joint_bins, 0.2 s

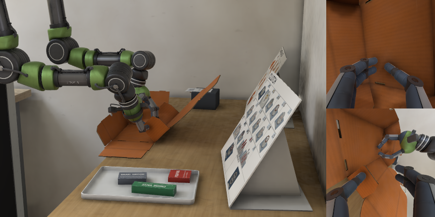R joints -4 1 89 25 -78 -91, 500 -19 976, 9 91 -41, -20 42 88, 66, tips 0 -42 146, 12 40 147, -12 40 147. L joints -8 -1 93 6 -107 -7, 474 131 906, 40 -23 -89, -88 17 -44, 15, tips 0 17 145, 12 -16 146, -12 -16 146. Torso joints 795. Base. Camera 904 -1537 1367, -21 95 -23, 98 22 -1

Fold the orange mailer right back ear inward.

138 137 118 130 123 95 133 128 128 128 128 128 128 128 128 128 128 128 128 128 128 128 75 128 128 128 128 128 128 128 128 128 128 128 128 128
